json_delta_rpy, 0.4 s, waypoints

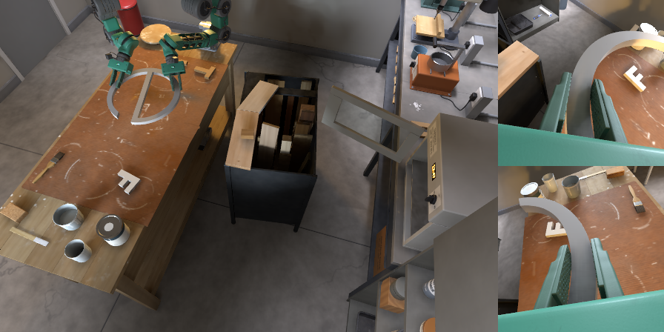R 371 -159 332, 82 -24 -52, -29 -96 0, 28. L 371 166 332, 82 24 -52, 28 -96 0, 27. Base. Camera 1488 614 1428, -54 -4 -84, -8 100 0

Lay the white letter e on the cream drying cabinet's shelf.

{"right": {"position": {"x": 0.5, "y": 0.0, "z": 1.0}, "rotation": {"roll": 0.1, "pitch": -0.2, "yaw": 0.0}, "grip": 0.00}, "left": {"position": {"x": 1.5, "y": 1.0, "z": 1.6}, "rotation": {"roll": -0.2, "pitch": -0.4, "yaw": -0.2}, "grip": 0.00}, "base": {"forward": 99.5, "left": 24.7, "turn_left": 7.7}}
